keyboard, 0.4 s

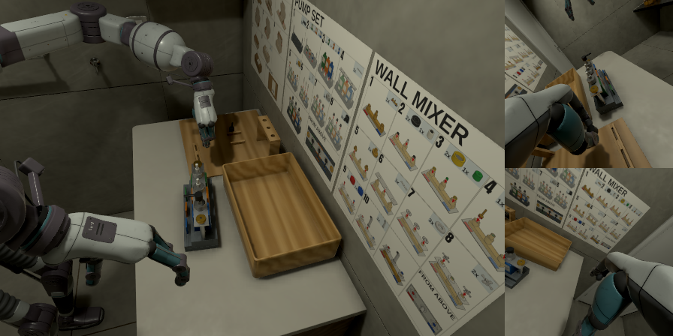R -183 501 264, 1 100 0, 99 -1 12, 119, tips 21 -14 152, 30 130 154, 6 130 154. L -145 693 867, 1 100 1, -35 -1 94, 7, tips 26 -38 153, 24 -74 155, 9 -56 78. Camera 1711, 2 69 72, 100 -2 0

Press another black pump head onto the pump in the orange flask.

L> r15 s23 q16 x7 thumb 0 -9 -5 index 2 9 -5
